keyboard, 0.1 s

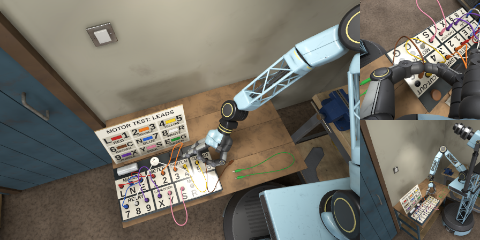R 57 1002 244, -39 71 -59, -90 -15 42, 0, tips 0 -4 158, 30 107 171, 0 16 160, -30 94 176. Camera 1172, -6 91 42, 100 6 0

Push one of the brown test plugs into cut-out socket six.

> d1 f11 w4
